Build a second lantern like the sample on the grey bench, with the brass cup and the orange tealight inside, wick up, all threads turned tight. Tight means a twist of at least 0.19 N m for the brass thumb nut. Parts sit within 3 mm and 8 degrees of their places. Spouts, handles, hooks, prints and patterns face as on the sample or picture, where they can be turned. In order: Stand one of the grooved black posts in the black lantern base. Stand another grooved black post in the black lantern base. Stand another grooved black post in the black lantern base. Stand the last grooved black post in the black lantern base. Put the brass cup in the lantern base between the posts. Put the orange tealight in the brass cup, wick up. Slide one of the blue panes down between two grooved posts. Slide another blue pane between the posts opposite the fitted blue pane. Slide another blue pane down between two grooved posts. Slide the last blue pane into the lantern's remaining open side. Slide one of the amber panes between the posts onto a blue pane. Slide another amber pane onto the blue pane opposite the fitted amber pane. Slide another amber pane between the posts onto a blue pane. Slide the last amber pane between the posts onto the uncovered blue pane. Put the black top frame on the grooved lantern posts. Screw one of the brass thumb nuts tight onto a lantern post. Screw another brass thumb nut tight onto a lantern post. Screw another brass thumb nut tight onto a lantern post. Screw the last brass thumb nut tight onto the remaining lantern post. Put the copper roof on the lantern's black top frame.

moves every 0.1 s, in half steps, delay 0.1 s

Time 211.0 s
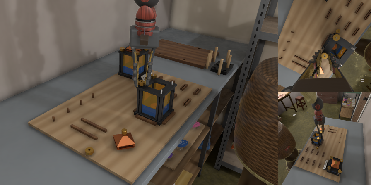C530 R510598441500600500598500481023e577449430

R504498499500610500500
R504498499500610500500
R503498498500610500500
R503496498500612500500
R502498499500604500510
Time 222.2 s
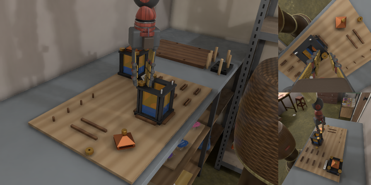C530 R510599441500600500412500453033e576449430

R503496500500424500500
R503496500500456500500
R504498499500482500500
hold
hold
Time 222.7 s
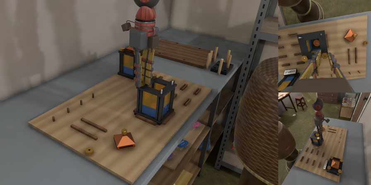C530 R510599441500600500436500423023e577449430

R503496500500508500500
R503496500500544500500
R503496500500584500500
R503496500500606500500
R503496500500610500500
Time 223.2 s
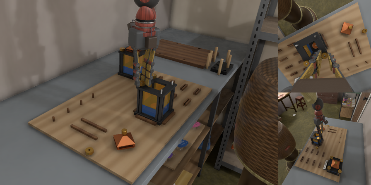C530 R510599441500600500408500462023e576449430

R503496500500610500500
R503496500500612500500
R503496500500612500500
R503496500500610500500
R503496500500610500500
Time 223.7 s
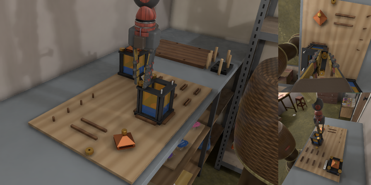C530 R510599441500600500417500555023e577449430

R503496500500612500500
R503496500500612500500
R503496500500610500500
R503496500500610500500
R503496500500612500500
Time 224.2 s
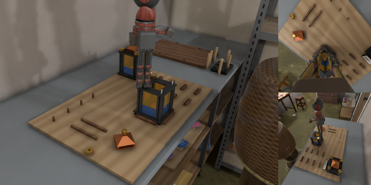C530 R510599441500600500499500600023e576449430

R504496499500612500500
R504496499500610500500
R504496499500610500500
R504496499500612500500
R504496499500612500500
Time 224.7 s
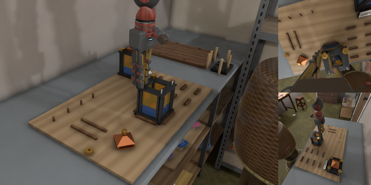C530 R510599441500600500583500556023e577449430

R504496499500610500500
R504496499500610500500
R503496500500612500500
R503496500500612500500
R503496500500610500500
